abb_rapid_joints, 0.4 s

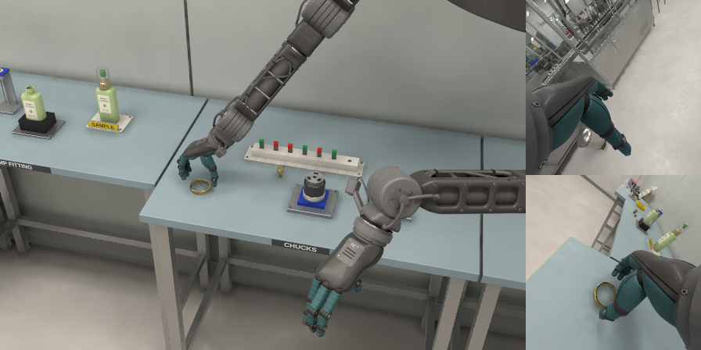R joints 3 35 -22 45 -7 -34 95, 368 -597 37, 0 0 -100, 43 -90 0, 73, tips 15 3 125, 21 91 125, 4 91 126, -12 91 122. L joints 25 12 -37 83 2 -66 38, 599 95 292, 0 0 -100, -100 0 0, 96, tips 15 12 123, 21 -106 124, 4 -106 125, -13 -107 122. Torso joints 747. Base. Camera 1210 593 1171, -53 -59 -61, -74 67 0
T_ROB_R: MoveAbsJ [3.2,35.0,-22.3,45.2,-6.6,-33.5,95.1], vmax, fine, tool0;
T_ROB_R: g_MoveTo 72.9;
T_ROB_R: Set_thumb [15.1,2.8,124.6];
T_ROB_R: Set_index [21.3,90.6,125.3];
T_ROB_R: Set_middle [3.8,90.7,125.8];
T_ROB_R: Set_ring [-12.3,91.2,122.0];
T_ROB_L: MoveAbsJ [24.7,12.2,-37.3,82.7,2.2,-65.6,38.0], vmax, fine, tool0;
T_ROB_L: g_MoveTo 96.0;
T_ROB_L: Set_thumb [15.0,12.0,123.1];
T_ROB_L: Set_index [21.1,-105.6,124.2];
T_ROB_L: Set_middle [4.0,-106.2,125.3];
T_ROB_L: Set_ring [-12.6,-106.9,121.5];
Set_torso [747.1];
Set_base [0.0,0.0,0.0];

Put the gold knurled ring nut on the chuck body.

T_ROB_R: MoveAbsJ [7.8,31.8,-23.0,35.6,-10.2,-28.7,96.5], vmax, fine, tool0;
T_ROB_R: g_MoveTo 73.1;
T_ROB_R: Set_thumb [14.9,2.0,124.5];
T_ROB_R: Set_index [21.2,90.5,125.3];
T_ROB_R: Set_middle [3.7,91.2,125.8];
T_ROB_R: Set_ring [-12.2,91.4,122.0];
